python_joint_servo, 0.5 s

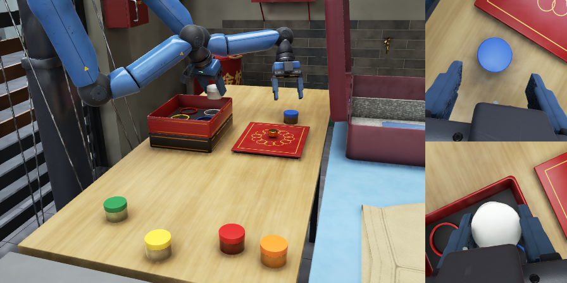R joints -44 10 108 16 -90 -28, 393 171 146, 12 50 -85, 97 -24 0, 52. L joints 25 32 63 32 -96 -91, 615 340 89, 19 -49 -85, -93 -37 0, 78. Torso joints 711. Base. Camera 835 -1091 526, -31 86 -39, 94 33 -4
right.servo_j([-0.764, 0.166, 1.885, 0.282, -1.575, -0.493])
right.gripper.move(0.052)
left.servo_j([0.441, 0.562, 1.098, 0.554, -1.679, -1.580])
left.gripper.move(0.078)
torso.move(0.711)
base.move(0.000, 0.000, 0.000)

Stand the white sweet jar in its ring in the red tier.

right.servo_j([-0.796, 0.162, 1.884, 0.284, -1.570, -0.487])
right.gripper.move(0.042)
left.servo_j([0.441, 0.561, 1.099, 0.554, -1.679, -1.580])
